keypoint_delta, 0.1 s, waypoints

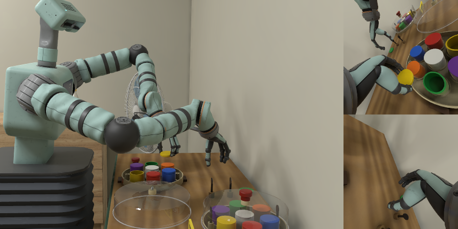R 153 380 1223, -1 100 0, 76 0 65, 54, tips 13 5 104, 18 72 105, 3 72 105. L -11 392 1363, 0 100 0, -78 0 63, 42, tips 13 -11 104, 18 -66 105, 3 -65 105. Base. Camera 1330, 0 18 98, 100 -2 0

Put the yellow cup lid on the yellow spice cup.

R528499491491500505512499491t500501500i500500500m500500500 L468494463515501497483501504t501486498i500509499m500506499 B501499500
